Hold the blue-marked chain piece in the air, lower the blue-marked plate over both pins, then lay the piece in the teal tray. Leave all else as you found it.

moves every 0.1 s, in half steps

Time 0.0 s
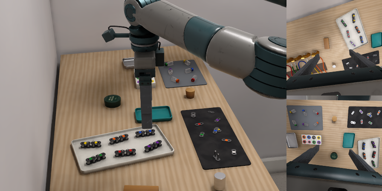C528 R495659627500600500499500400128e557604685 L496651511500600500501500600128e558596453

R503498500 L503498500
R501500499500504500500 L506500503500498500500
R501502493500510500500 L510502510500494497500
R499508480500528503500 L526514527501484493500
R497516462500552506500 L547528552501472487460
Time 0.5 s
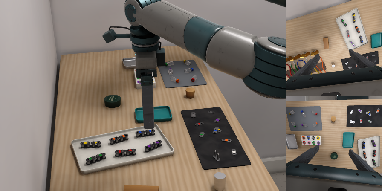C528 R495660626500600500493500400128e556604684 L498652512502600500498500600128e558596454

R494524442502580507500 L569544578504456481460
R493530425503602508500 L587556601505444477460
R492534415505614510500 L598564614506438473460e475530529
R493538411507622510460 L604566620510434471460e478534523
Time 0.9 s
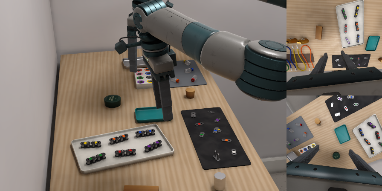C528 R493665616497600503447501415128e552605677 L510660526512599504471500596048e555599457

R492538410507624510460 L607568623513432471476e482538516
R492538410509626508460 L607568623518430473500e486548506
R492538410510626507460 L607572623519430474500e490554499
R492538410511626505460 L607576623522430477500e493556496
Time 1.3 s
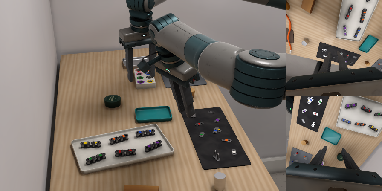C528 R491671601497599510405501469050e546606661 L526672545522596518438500578024e553605459

R492538410511626502474 L607584623523432478500e495566490
R492538410511626500500 L604592620526434481500e497568492
R492540410511626500500 L594592607525442485500
R492544410511626497500 L576580585522452488500
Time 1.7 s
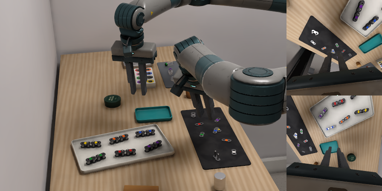C528 R489678587507598516407501537024e541609640 L542686564522590537414500551024e552614459

R492552410510624495500 L554556559518466492500
R492562413508622494500 L531534534
R493568422505610494500
R495566435504594496500 L506506508
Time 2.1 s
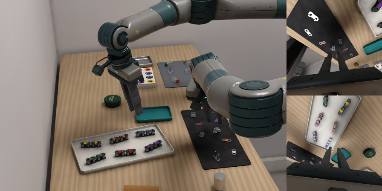C528 R487687573521597511451501587024e541618618 L549694571519587546408500538024e552620458

R499552455503568497500
R501532473501540499500
R501516487500520500500
hold
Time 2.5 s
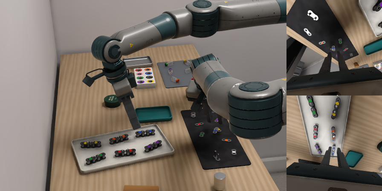C528 R487694567526597505478500598024e542623609 L549694571519586547408500538024e552620458

hold
hold
R504498504
hold
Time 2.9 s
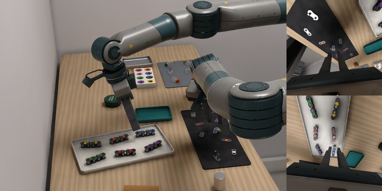C528 R486694566525597505480500598024e542624608 L549694571519586547408500538024e552620458

hold
hold
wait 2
R507496504 L503498503
R509496505 L504498504
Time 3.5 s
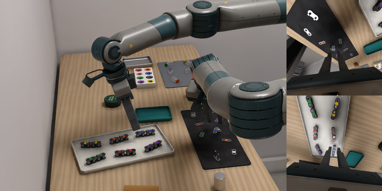C528 R487694566525597505480500598024e542623609 L549694571519586547408500538024e552620458

R509496505
R507496504
hold
hold
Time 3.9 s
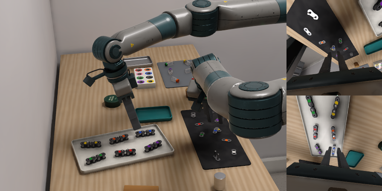C528 R487694567525597505480500598024e542623610 L549694572519586547408500538024e552620458

hold
R504504501 L501504501500498500500
R504514501 L501514501
R504532501 L503532500497496500500
R504544501 L501546501
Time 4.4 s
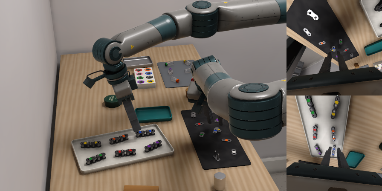C528 R487696567525597505480500598024e542624610 L549696571519587547407500537024e552622458

R504544501 L501544501
R503534503501498501500 L501534501
L501520501
hold
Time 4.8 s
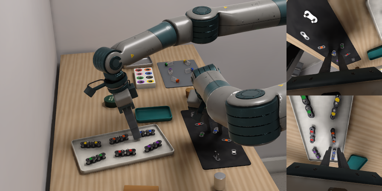C528 R487702566525597505479500598024e542628608 L549702572518587546407500536024e551625459

R506500503500500500500 L501502501
hold
R506498503500500500476 L501500501500500500476
hold
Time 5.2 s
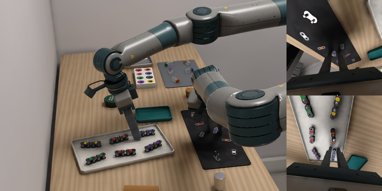C528 R487703566525597506479500598014e542628608 L549703572518587546407500536013e551625459

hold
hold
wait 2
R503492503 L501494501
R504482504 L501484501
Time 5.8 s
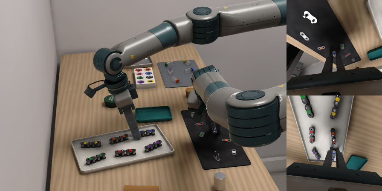C528 R487702566525597506479500598014e542628608 L549702571518587546407500536012e551626459

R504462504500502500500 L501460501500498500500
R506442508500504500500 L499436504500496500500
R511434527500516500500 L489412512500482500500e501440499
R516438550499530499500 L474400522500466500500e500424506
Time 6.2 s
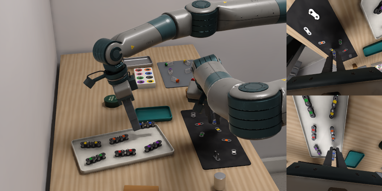C528 R487694568525597505483499599014e541624611 L548692572516587547405500531012e552621458

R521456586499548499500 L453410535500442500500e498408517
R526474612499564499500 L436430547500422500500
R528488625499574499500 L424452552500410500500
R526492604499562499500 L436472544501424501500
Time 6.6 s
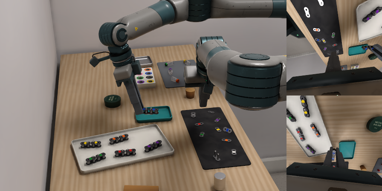C528 R491690585525597496517500599014e540620637 L538682579496587549400500491000e551607463

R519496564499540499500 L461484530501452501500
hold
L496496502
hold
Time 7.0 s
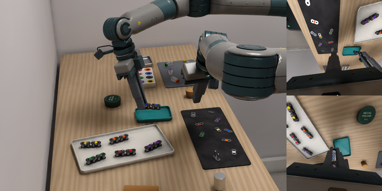C528 R492690590525597493529500596014e542620649 L534681581488587548403500476000e549604467

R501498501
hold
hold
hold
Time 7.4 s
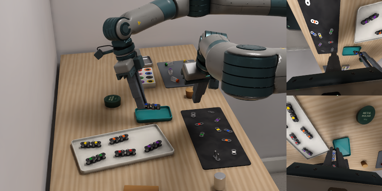C528 R492690590525597493529500596014e542620649 L534681582488587548403500476000e549604467

L503498500500500500524
R503498500
hold
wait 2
L506500500496496499500
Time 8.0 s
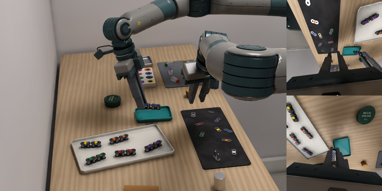C528 R492690590525597493529500596014e542620649 L534681581488587548403500476024e549604467

L513502495489492498500
L532506489473480491500
L553512481454464484500
L576524472435448472500e472426641
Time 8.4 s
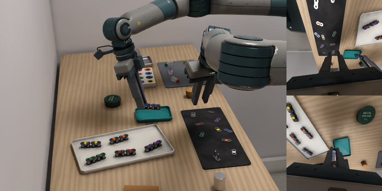C528 R492690590525597493529500596014e542620649 L537682580488591540405501470024e548599473

L591534465424438461500e471438671
L595546460419434452500
L595552460425436446500
L581548466440446452500
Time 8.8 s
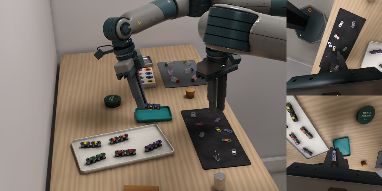C528 R492690590525597493529500596014e542620649 L550688575502600500420502440024e543592498

L561538475458460463500
L538524486
L521512492488488489500
hold
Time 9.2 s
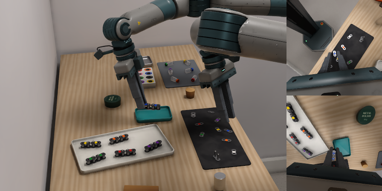C528 R492690590525597493529500596014e542620649 L559694571524595480435500424024e541597507

hold
L501500499
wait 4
L503500497
hold
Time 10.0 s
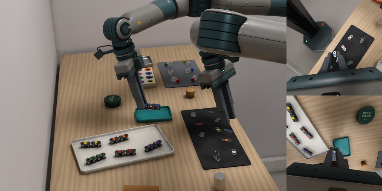C528 R492690590525597493529500596014e542620649 L559694571525595479436500424024e541597507

hold
L501498499
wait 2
L501504499
L500514500
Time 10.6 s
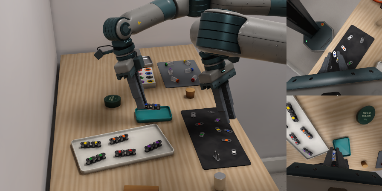C528 R492690590525597493529500596014e542620649 L559695571525595479436500424024e541597507

L500530500
L500544500
L500542500
L500534500
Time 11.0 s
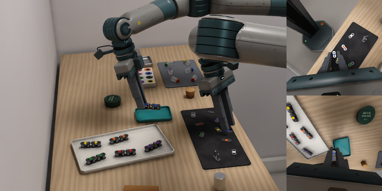C528 R492690590525597493529500596014e542620649 L559701571525595479436500424024e540601508

hold
L503508500
hold
hold
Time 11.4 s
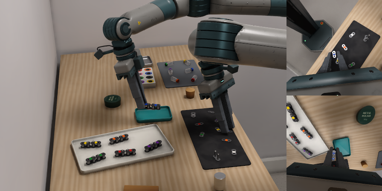C528 R492690590525597493529500596014e542620649 L559703571525595479436500424024e540603508

L503500500500502500476
hold
L501498499
hold
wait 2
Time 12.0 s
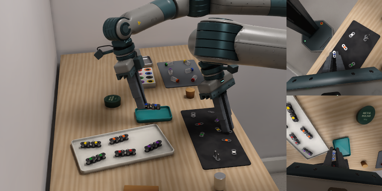C528 R492690590525597493529500596014e542620649 L559703571525595479435500424012e540603508

L503494500
L503484500
L501462499
R504496507500504500500 L500436500500504500500
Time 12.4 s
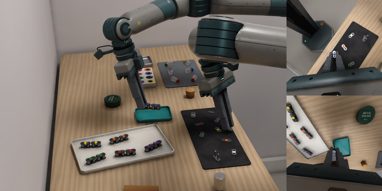C528 R492690590525597493529500596014e542620649 L559700571525595479435500424012e540602508

R508496527500516500500 L490414505500516500500
R512496552500530500500 L479402511500536500500
R515498569500538500500 L462410520500564500500e513452539
R515498572499540499500 L447428527497590500500
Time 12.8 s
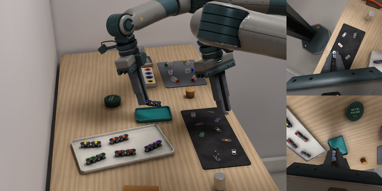C528 R494690598523597489543500590014e544620658 L555686573519595475420500441012e542594509

R513498553499530499500 L436454533497608500500
R508498532 L428474536499618501500
R505498513500508500500 L423488535499624501500
L423494535500626500500
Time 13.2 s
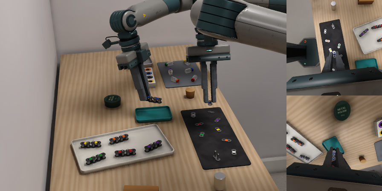C528 R495690604522596486552500585014e546620666 L543682579500595467400500501012e543592519

L422496534499628501500e501502520
L423496535501626501500
L422496536501626501500
R503498497 L423496535501626501500
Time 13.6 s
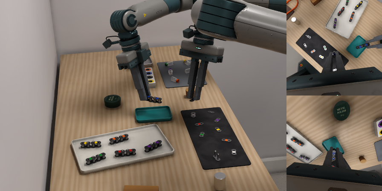C528 R495690604522597486553500585014e546620667 L531681585479595475424500565012e543593520

L422498536500628503500
L425498536500628503500
L425498536499628501500
L425498536499626501500e494522442
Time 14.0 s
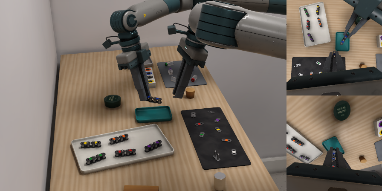C528 R495690603522597486553500585014e546620666 L518681591468595494484500599012e542595514

L427496533501618501500
L434496529501608501500
L450496521501582501500
L467498515501558501500
